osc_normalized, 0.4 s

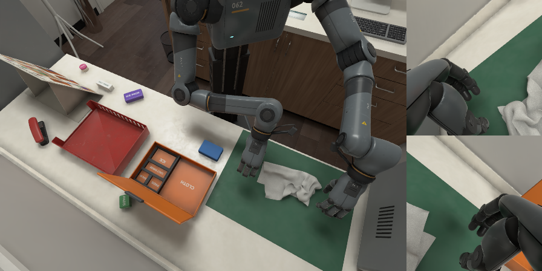R 562 -109 100, 4 -2 -100, 78 -63 4, 38, tips 17 19 124, 26 74 125, 6 74 124, -15 74 121. L 727 86 106, 1 -1 -100, -75 66 -1, 39, tips 17 -19 123, 26 -74 125, 6 -75 125, -15 -75 121. Base. Camera 747 -298 800, -45 5 -89, 22 97 -5

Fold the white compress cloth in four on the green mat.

[0.344, 0.175, -0.151, 0.018, 0.034, 0.178, 0.28, 0.000, -0.009, 0.000, -0.002, 0.001, -0.001, 0.000, -0.008, 0.000, 0.000, 0.000, 0.000, 0.000, 0.000, 0.000, 0.000, 0.000, 0.000, 0.19, 0.000, 0.000, 0.000, 0.000, 0.000, 0.000, 0.000, 0.000, 0.000, 0.000, 0.000, 0.000, 0.000, 0.000, 0.000]
